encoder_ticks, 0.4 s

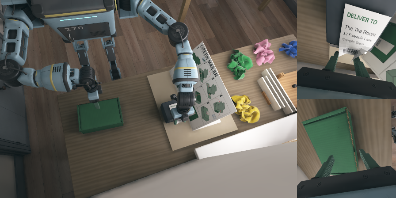R joints 108 15 -95 100 72 -84 -4, 478 -5 123, 21 0 -98, -98 -3 -21, 74. L joints 115 41 -114 54 100 -58 18, 676 423 102, 27 2 -96, -8 100 0, 44. Torso joints 436. Base. Camera 875 134 1095, -34 14 -93, 21 98 7
3279,2215,965,3185,2867,1095,1997,74,3359,2509,750,2665,3191,1391,2248,44,436,0,0,2048

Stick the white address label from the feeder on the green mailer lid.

3279,2216,965,3185,2867,1095,1997,74,3358,2510,751,2665,3190,1391,2248,24,436,0,0,2048
